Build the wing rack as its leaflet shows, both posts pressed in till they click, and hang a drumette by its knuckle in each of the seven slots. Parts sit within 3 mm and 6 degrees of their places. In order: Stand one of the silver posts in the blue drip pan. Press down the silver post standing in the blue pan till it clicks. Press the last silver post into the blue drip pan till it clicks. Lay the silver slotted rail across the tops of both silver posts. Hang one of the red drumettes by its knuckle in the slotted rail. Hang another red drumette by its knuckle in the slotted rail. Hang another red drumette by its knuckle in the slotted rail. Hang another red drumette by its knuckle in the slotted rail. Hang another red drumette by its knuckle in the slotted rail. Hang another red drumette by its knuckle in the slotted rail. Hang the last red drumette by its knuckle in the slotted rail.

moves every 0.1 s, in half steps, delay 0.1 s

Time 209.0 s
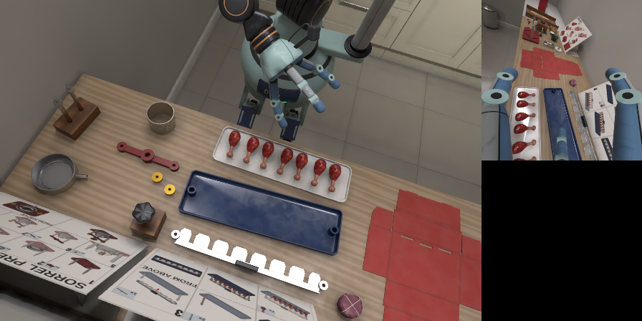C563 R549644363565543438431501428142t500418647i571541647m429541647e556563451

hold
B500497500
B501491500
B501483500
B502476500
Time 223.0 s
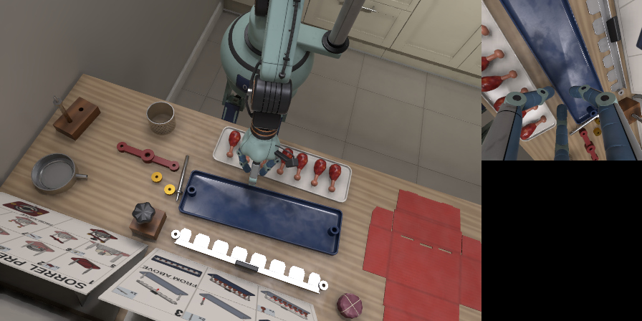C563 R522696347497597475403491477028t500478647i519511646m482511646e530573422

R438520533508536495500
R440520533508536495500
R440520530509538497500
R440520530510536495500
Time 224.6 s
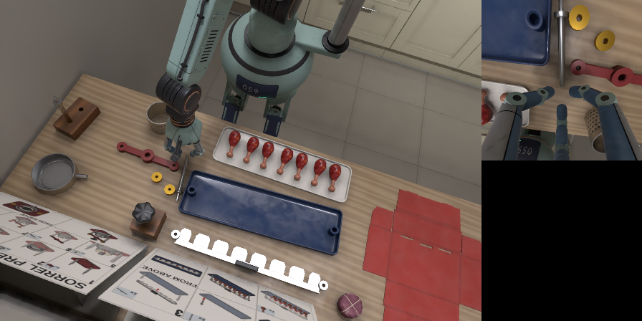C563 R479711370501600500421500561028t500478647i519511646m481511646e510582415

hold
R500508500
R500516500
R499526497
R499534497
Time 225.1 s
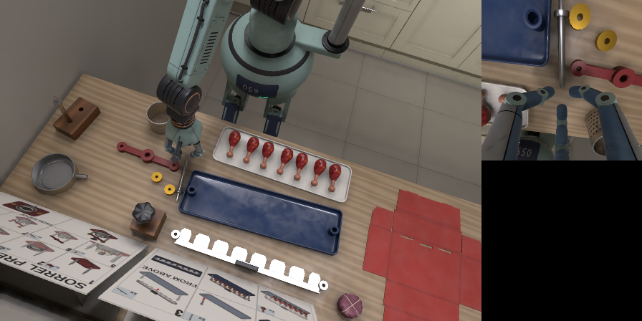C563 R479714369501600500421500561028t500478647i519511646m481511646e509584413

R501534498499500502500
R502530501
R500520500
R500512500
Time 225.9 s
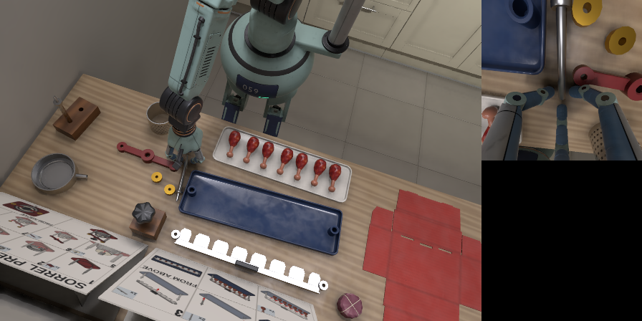C563 R479722369500600500421500561027t500478646i519511646m482511646e507587409

hold
Rt500505500m503498500
Rt500505500i496498500m503498500
Rm503498500
Rt500506498i492496497m507495497
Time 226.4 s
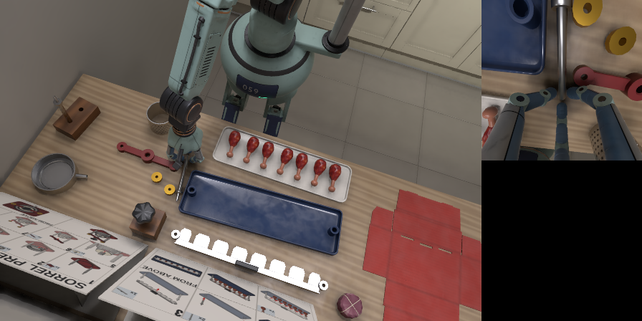C563 R479721369500600499421500561018t500484647i515508646m485509646e507587409

Rt500518490i477487485m523487485
Rt500527483i469482474m531482474
Rt500519489i478486484m519489486
R500498500t500514493i487488491m513493492
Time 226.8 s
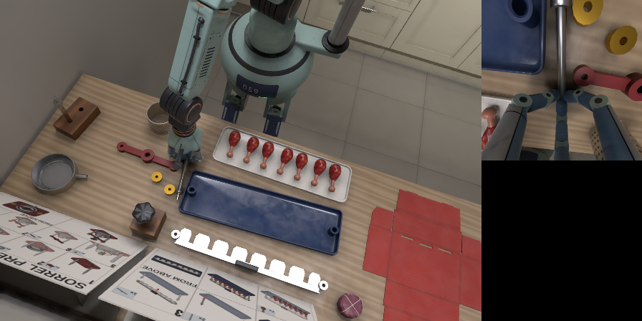C563 R479722369500600500421500561003t500489644i507507643m494503642e507587409

R501498503t500514492i485487489m514492491
R502498508t500512494i488488491m510494494
R505498522t500507497i492491494m503498498
R508498539t500506497m501499500
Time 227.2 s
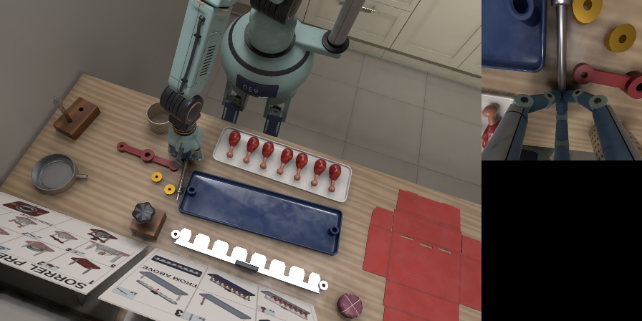C563 R479721371500600500421500561001t500490644i509506645m497502641e507586410

R512498551t500504498i495493496m497501502
R515500558t500502498i497493497m496502502
R517500559t500502499i499494498m495503503
R516498560m497502502
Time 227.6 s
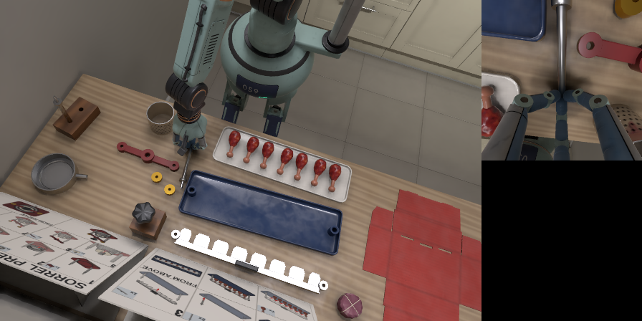C563 R482721382500600499421500561004t500488645i509506645m494503643e508582415

R513500554t500506498i495493496m505497498
R510500540503500499500t500509496i492492494m508495495
R507500526t500508497i492492495m507496496
Rt500505498i494493496m501499499
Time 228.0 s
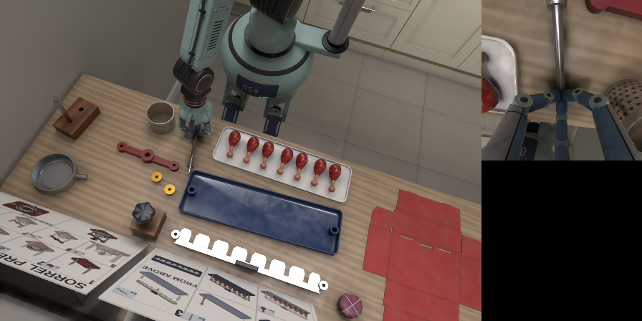C563 R485721392500600500421500561002t500489645i510506645m496502642e509579419

R501500503t500503499i496494498m498501502
Rt500502499i498496498
Rt500501500i499498499m496502502
Ri499499499m499501500
Rt500501500i499500500m501499499
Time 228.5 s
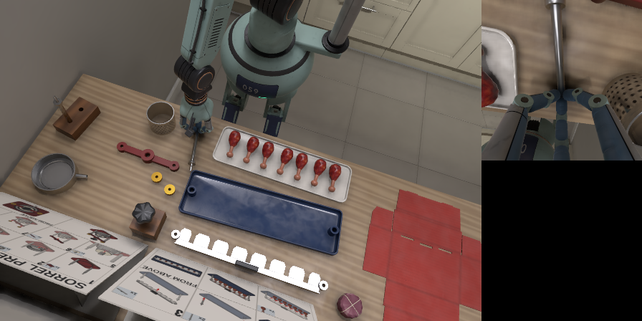C563 R485721393500600501421500561005t500488646i510506645m493504644e509579419

R500500500t500498500i502501500m500500499
Rt500496499i504502500m498501499
Rt500489500i510505500m490506501
Rt500487501i511506501m487508503
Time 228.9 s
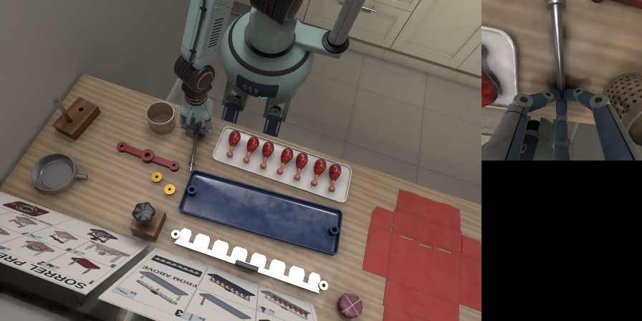C563 R485721393500600501421500561009t500485645i513507645m493504643e509579419

Rt500491501i508505501m488507503
Rm492505502
Rt500499500
Rm497502501
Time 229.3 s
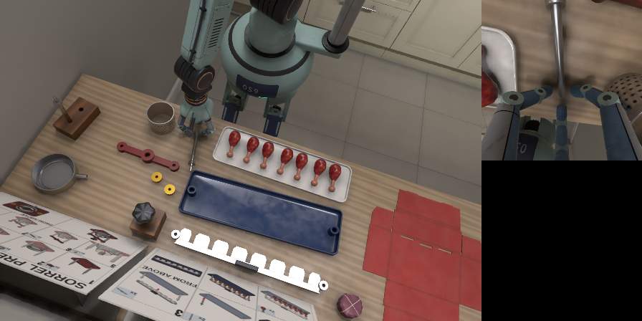C563 R485721393500600501421500561033t500475646i522513646m480512646e509579419

hold
R500496500
R500490500
R500484500
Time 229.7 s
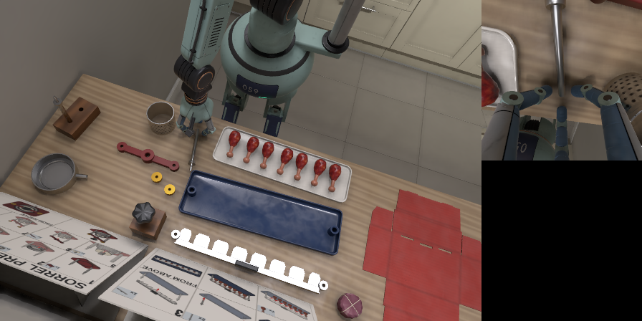C563 R485720393500600501421500561035t500474646i522513646m478513646e510579420

R499480494499496502500
R498476482497486501500
R496480469497476501500
R495488461497470501500
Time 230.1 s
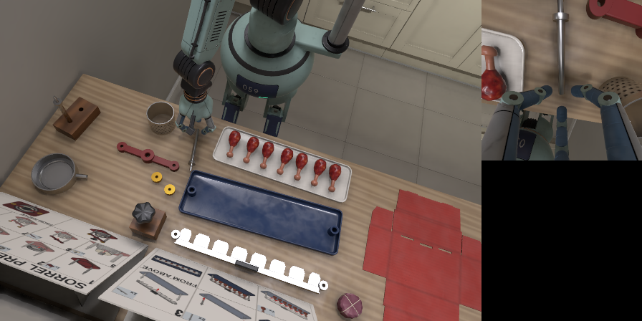C563 R485715389499600499415500553035t500474646i522513646m478513646e512577422

R493492455497466501500
R495494453497462501500
R495494453497462501500
R493494455497464501500
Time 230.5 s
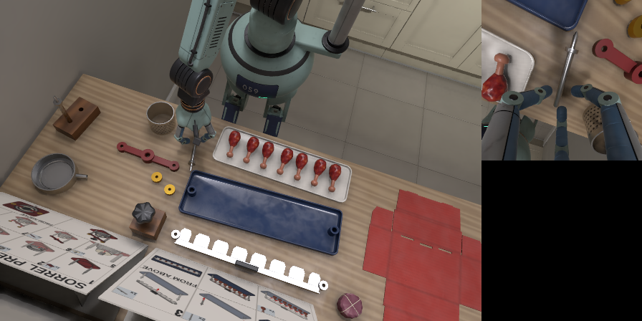C563 R483714381499600498405500531035t500474646i522513646m478513646e512578420

R495496461497468501500
R496496469497476501500
R497496479497484501500
hold
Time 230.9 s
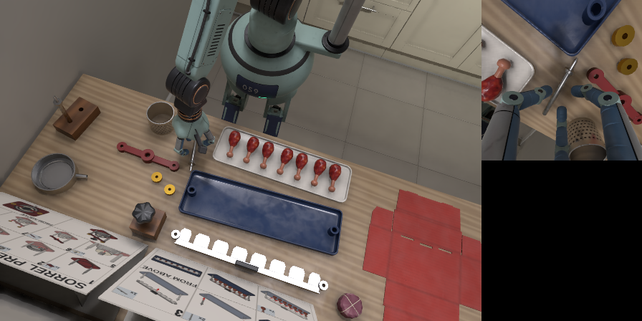C563 R482713372499600496400500509035t500474646i522513646m478513646e512580417

hold
hold
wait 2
R499514502
R499528502
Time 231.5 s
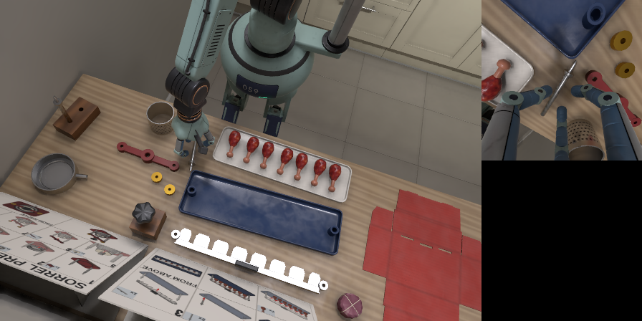C563 R482713372499600495400500509035t500474646i522513646m478513646e511580416

R499534502
R500534500
R500526500
R500516500
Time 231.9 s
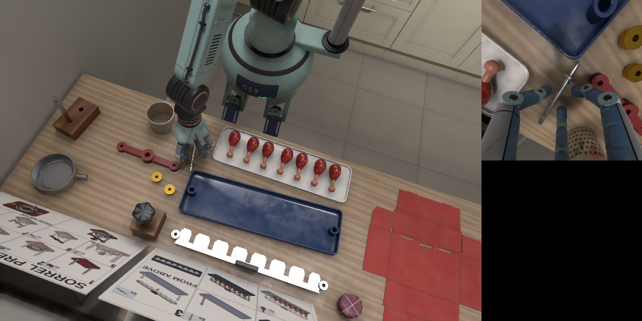C563 R482720372499600495400500509035t500474646i522513646m478513646e509584412

R500510500
R500504500
R500502500
hold
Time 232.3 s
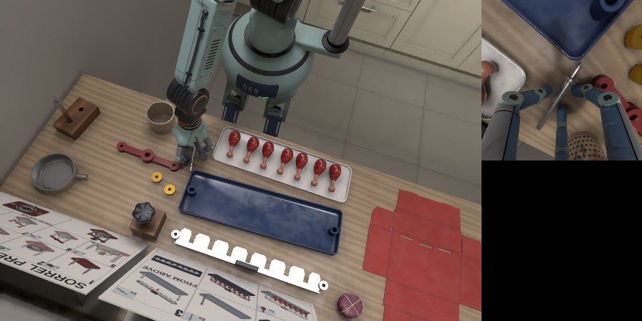C563 R482721372499600495400500509035t500474646i522513646m478513646e508585411

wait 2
Rm499500501
hold
Rt500505500i496497500m503498501
Rt500512500i490494500m509495500
Rt500509500i493496500m507496500
R501504498t500508497i489494495m512493495
Rt500517490i477487485m523487485
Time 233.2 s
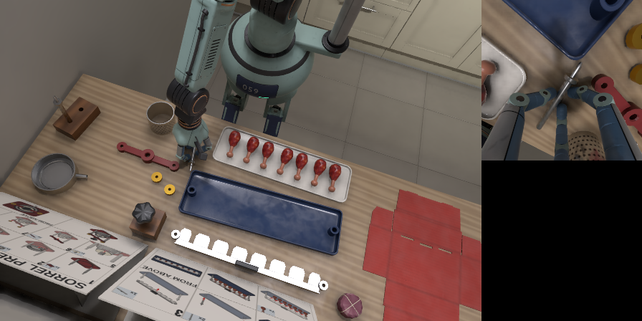C563 R482721373499600496400500509020t500483647i515509647m484509646e508584411

Rt500527481i467481471m533481472
Rt500530479i472481474m528481474
Ri473481474m527482475
Rt500529480m526482476
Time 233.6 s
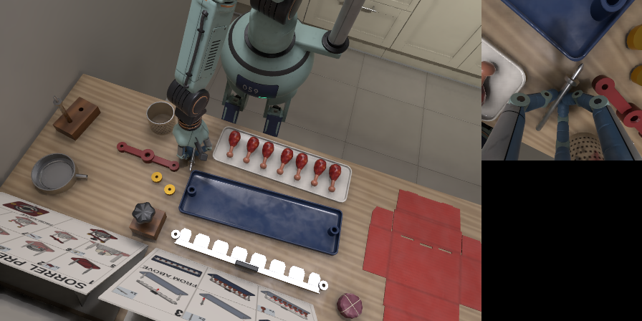C563 R482722372499600495400500509004t500485645i505506641m495506641e508585411

hold
hold
R500496500
R500492500
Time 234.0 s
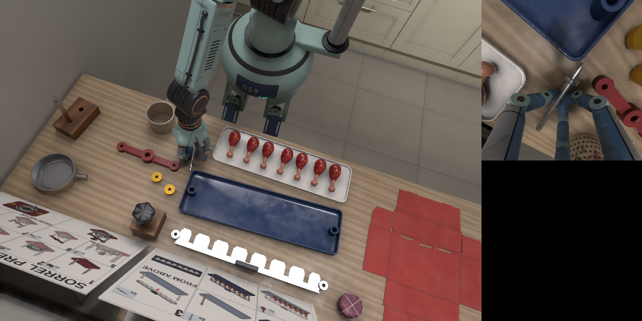C563 R482722372499600495400500509004t500485645i505506641m495506641e508585411

R500484500
R500474500
R500464500
R500458500
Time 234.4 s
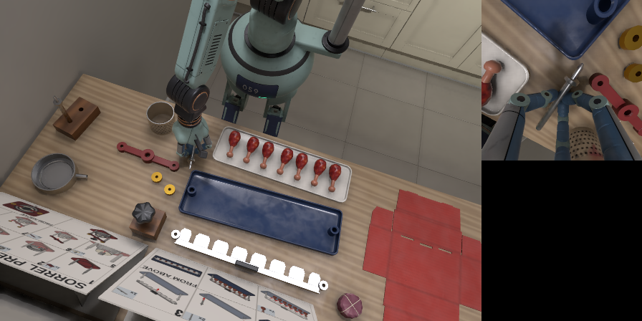C563 R482716372499600495400500509004t500485645i505506641m495506641e510582415

R500464500
R500476500
R500488500501500498500
R500496500
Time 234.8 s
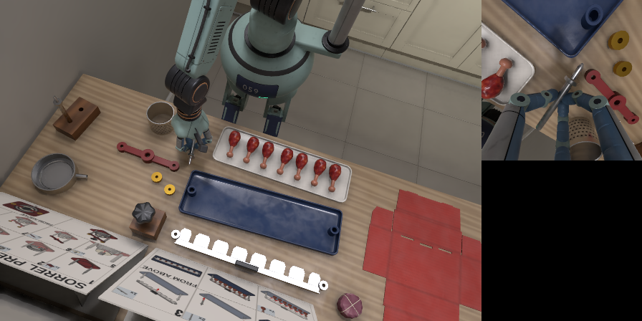C563 R482711372500600495400500509004t500485645i505506641m495506641e512579418

hold
hold
R514492490493498503500
R529482478486498507500
R548474467476498511500
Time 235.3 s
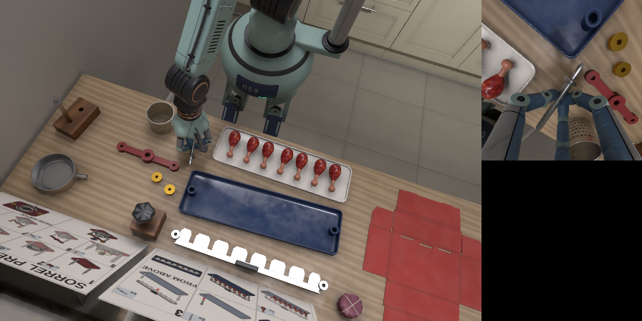C563 R484709371498600492400499508004t500485645i505506641m495506641e515577419

R563470458470498514500
R568468454468498513500
R571468453465496510500
R574470453463496509500
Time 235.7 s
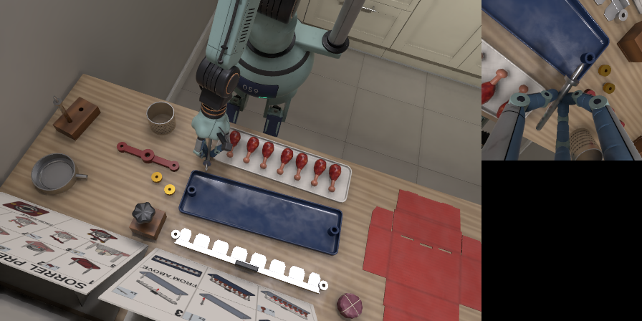C563 R497703361489595470401491507004t500485645i505506641m495506641e524572426

R577472452464496508500
R583472449465496506500
R586472449463496505500
R585476450463496502500
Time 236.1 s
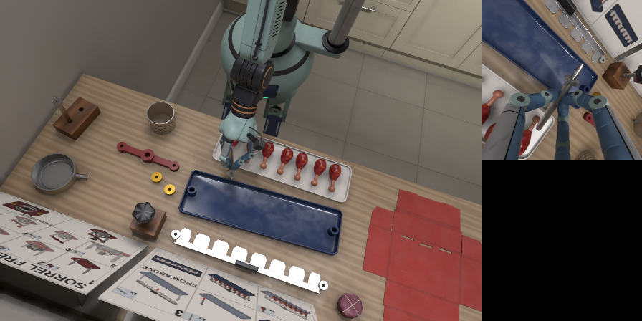C563 R514697350485583446401488508004t500485645i505506641m495506641e531571427

R589480451461496501500
R592484450462494499500
R591488452464494500500
R594492451462494499500
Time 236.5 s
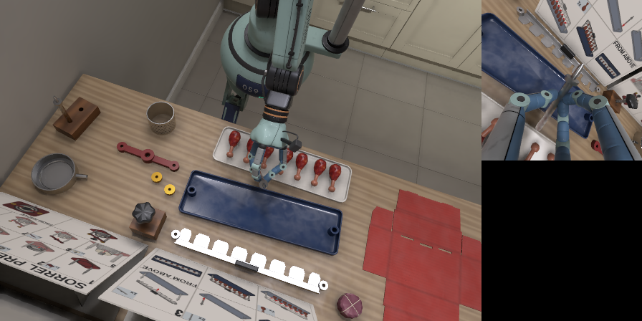C563 R533692338487564425401489508004t500485645i505506641m495506641e538574420

R593496453463496498500
R592498457463496498500
R591502459462496499500
R589506462462496499500
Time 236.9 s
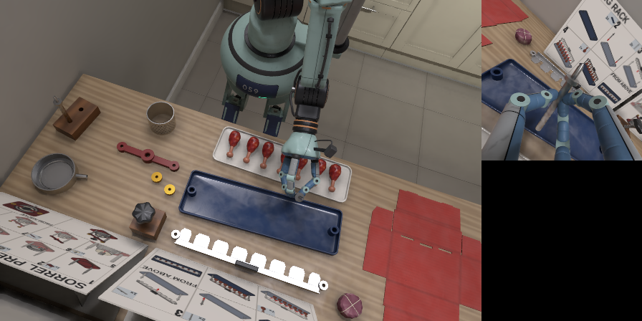C563 R554690328489542410401492508004t500485645i505506641m495506641e550583406

R588508464462496497500
R583510468463498495500
R575512473464498496500
R558510481471498498500
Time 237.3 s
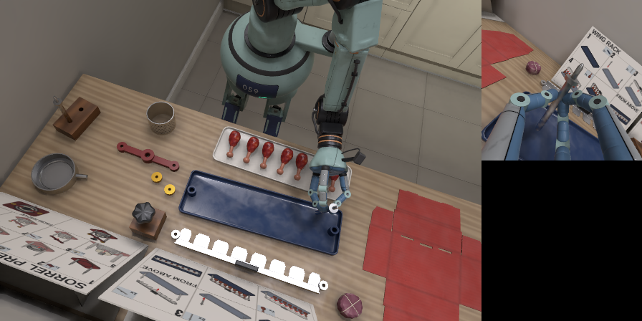C563 R573691320491516402400497508004t500485645i505506641m495506641e565599394

R539508487478500497500
R518504495
R506502499496500499500
hold
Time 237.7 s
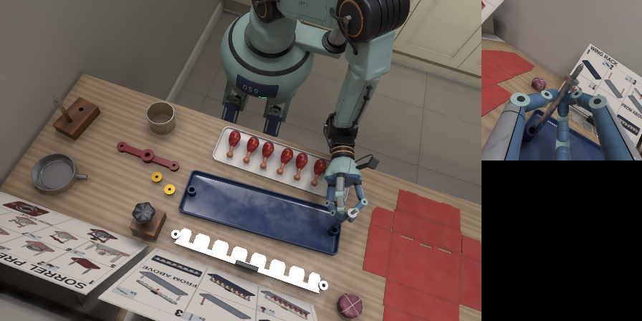C563 R580692318491503400400499509004t500485645i505506641m495506641e570606391

R500500500
hold
hold
R501502498
R504506498
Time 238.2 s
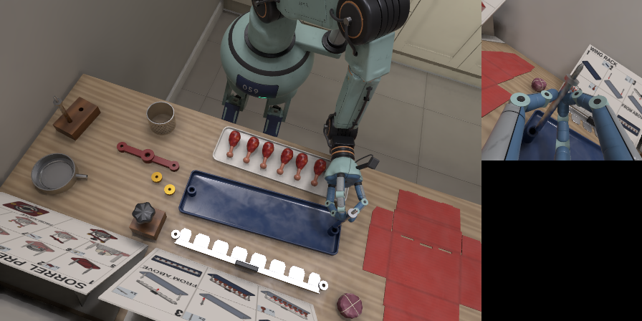C563 R580693318492502400400499508004t500485645i505506641m495506641e570607391

R506510499497500501500
R506512499
R504514498
R503514499
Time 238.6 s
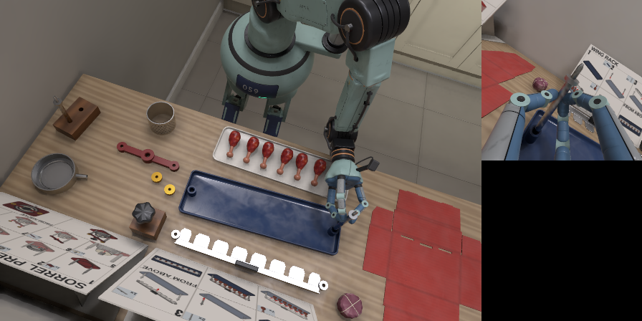C563 R581695317492501400400499508004t500485645i505506641m495506641e572610390

R501514498
R500516500
R500520500
R500522500
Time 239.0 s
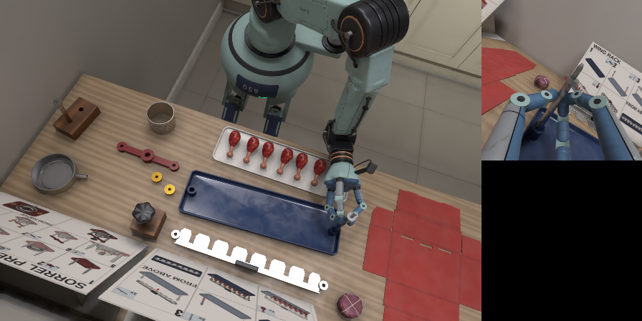C563 R581699317492501400400499508004t500485645i505506641m495506641e573613388

R500518500
R499514502
hold
hold
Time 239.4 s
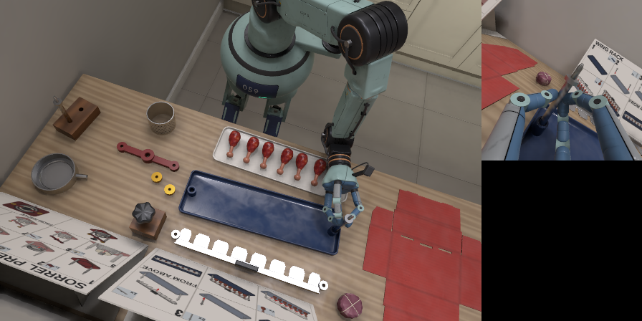C563 R581702317492501400400499508004t500485645i505506641m495506641e574616387

hold
Rt500526483i477484479m523484480
Rt500513492i491492492m509492493
Rt500496500i510503503m490503503
Rt500489502i517507506m483507506
Rt500489502i519508506m481508506
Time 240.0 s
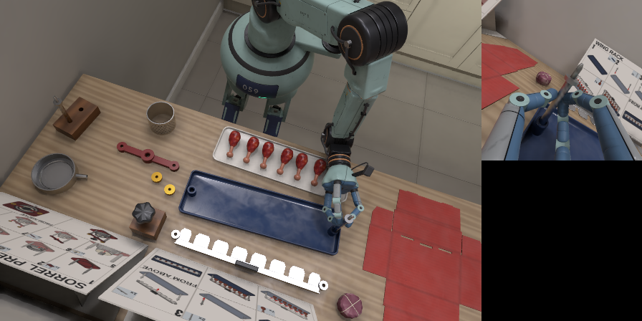C563 R581702317492501400400499508010t500482645i508507642m492507642e574616387

Rm486506504
Rt500498500i505502500m495502501
Ri500500499m500500499
R502500516m502500500
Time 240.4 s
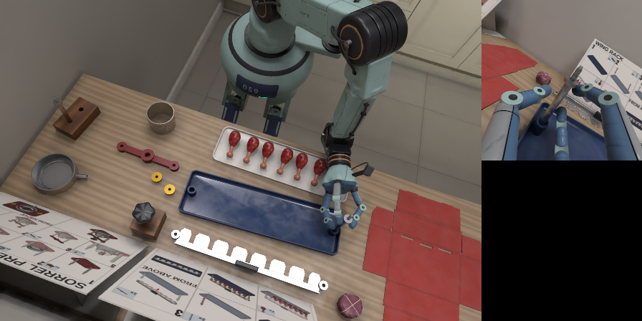C563 R581702317492501400400499508038t500473647i524514647m476513647e574616387

R500500543497500501500
R502496549501498498500m501500500
R501490532509496494500
R500482514518496488500
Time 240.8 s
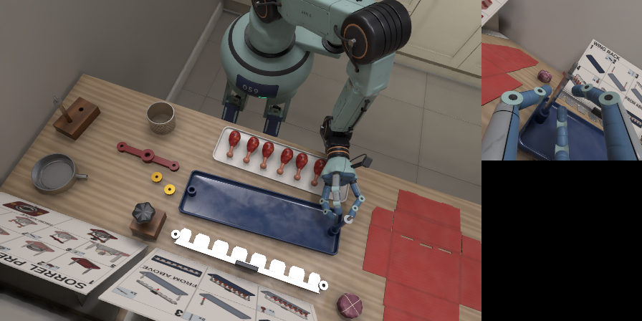C563 R582702324493501400400500507037t500474646i523513646m477513647e576615388

R498476513525494483500
R501472517528492480500
R501468517530492476500
R500470514530494476500
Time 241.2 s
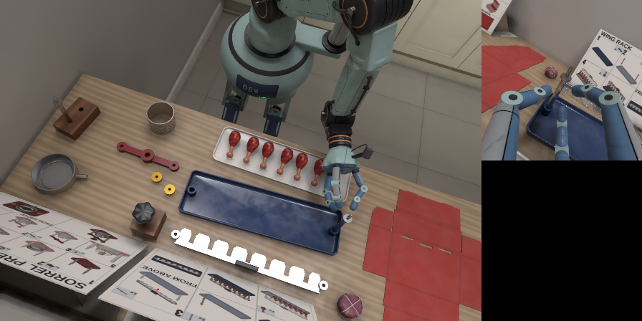C563 R582697328500521402401513503036t500474646i523513646m478513646e567596398

R498470513530494476500
R500470512530494476500
R500470512530496476500
R501470510530496476500
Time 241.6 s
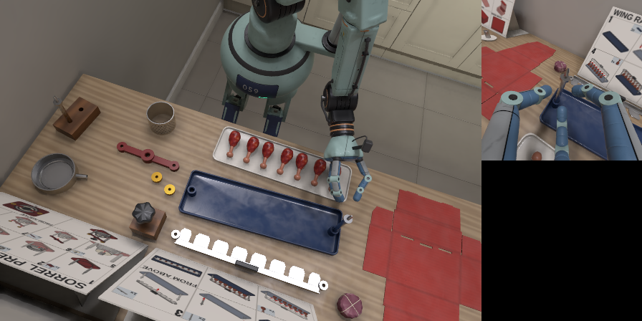C563 R582691331509541409405530504036t500474646i523513646m478513646e556582410

R500472507531496477500
R499474502534498481500
R501474498534498484500
R501476496536498485500
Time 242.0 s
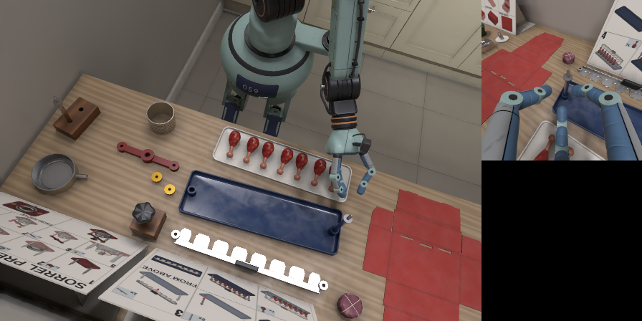C563 R582685333519559421410542510036t500474646i523513646m478513646e547573422

R500478493536498488500
R499482490537498491500
R499484487538500494500
R501486484539500499500
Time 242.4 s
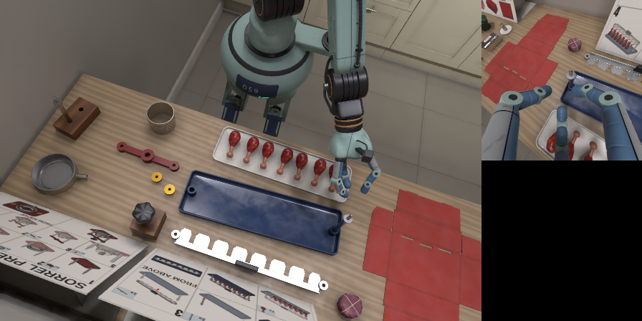C563 R582681332525576440413545522036t500474646i523513646m478513646e543571425

R501488479538500503500
R499492476537502505500
R500496474535502509500
R501498469536502511500
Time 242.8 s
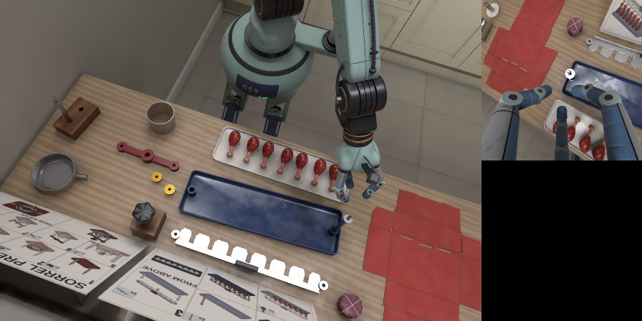C563 R582679328522590463413535534036t500474646i523513646m478513646e545575418

R500500467536504514500
R499502466534506517500
R500504464530508520500
R500506467527508517500
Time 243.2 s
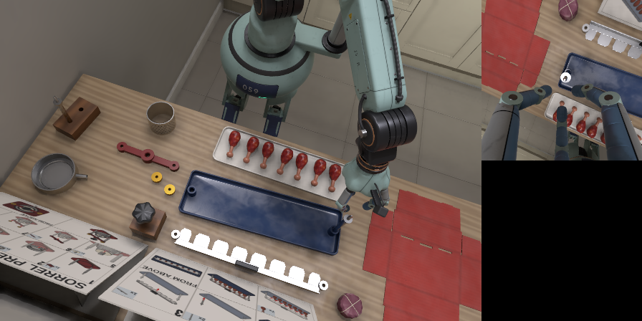C563 R581679322512598485411517543036t500474646i523513646m478513646e549583407

R501506472519506515500
R500504481511504509500
R500502493504502505500
hold
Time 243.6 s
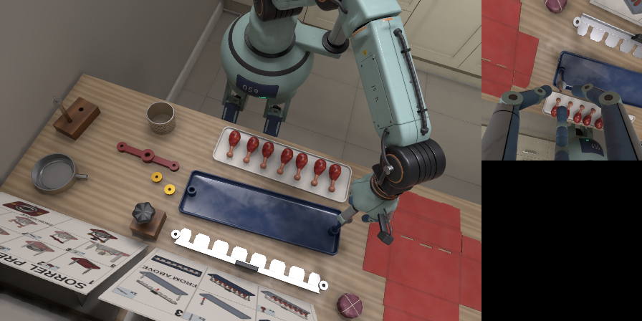C563 R581680316500600500413500549036t500474646i523513646m478513646e554594395

R499500502500500500500
R500500500
hold
hold
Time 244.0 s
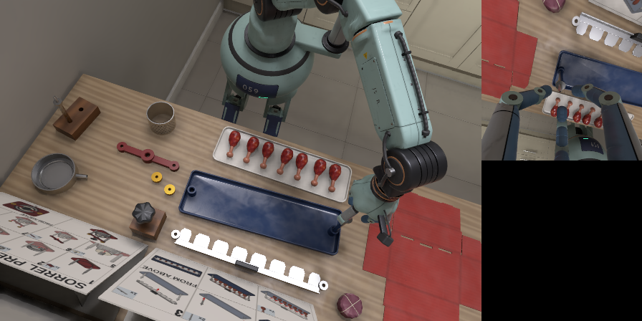C563 R581680316500600500413500549036t500474646i523513646m478513646e554595395

hold
R502516501
R503532502
R503542502
R502546501
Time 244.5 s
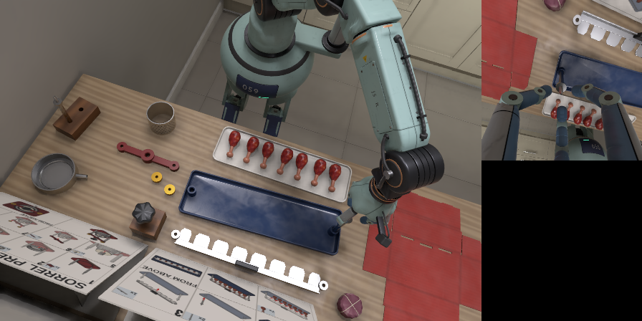C563 R581685316500600500413500549036t500474646i523513646m478513646e555596394

R500548500
R500544500
R500536500
R500522500
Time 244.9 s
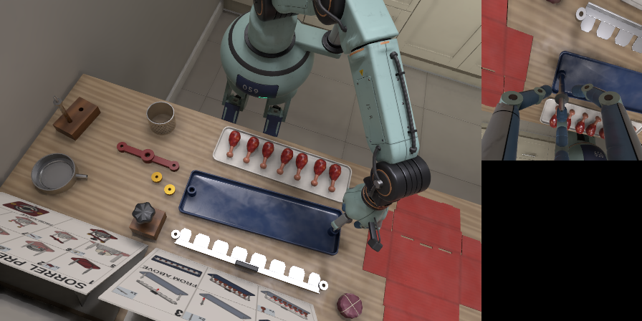C563 R582694317500600500413500549036t500474646i523513646m478513646e555598392

R500512500
R500504500
hold
Rt500506500i496497500m505497500
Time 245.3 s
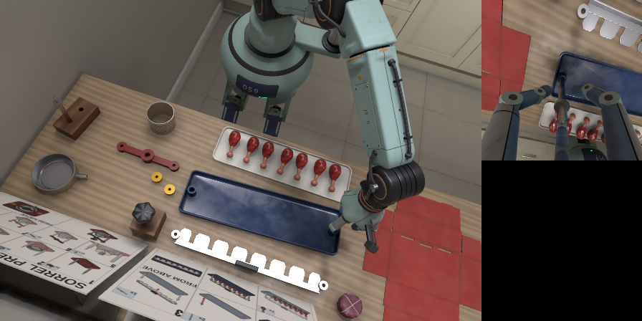C563 R582697316500600500413500549036t500474646i523513646m478513646e555600391

Rt500512500i491494500m510494500
Rt500512500i491494500m510494500
Rt500501500i497499500m501499500
Rt500509496i488494494m512493494
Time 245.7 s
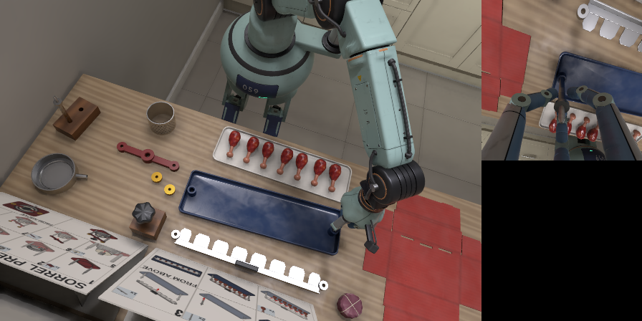C563 R582697316500600500413500549016t500485647i515508646m486508647e555599391

Rt500503500i496498500m503498500
Rt500511495i488493493m514492492
Rt500520488i476486482m524486481
Rt500527481i469482471m532481470
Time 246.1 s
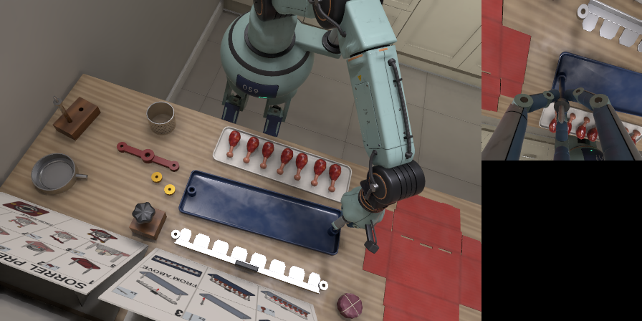C563 R582697316500600500413500549006t500489645i510506644m491506644e555600391

Rt500524483i471484475m529483474
Rt500523484m528483475
Rt500524484i471484475m528482474
Rt500525483i469483473m530481472
Rt500526482i468482471m531481471
R500500500t500526481i468482470m531481469
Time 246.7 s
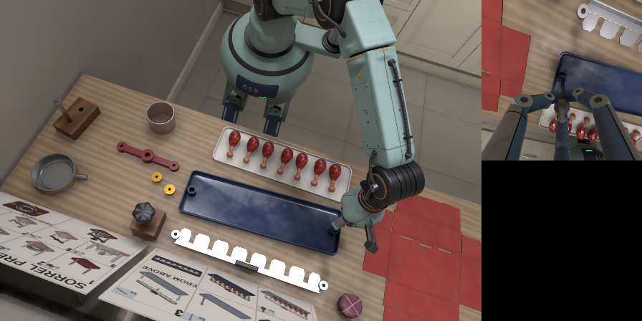C563 R582697316500600500413500549005t500490644i510505644m492506644e555600391

R500502500
R500506500
R500510500
R499510502
R500510500
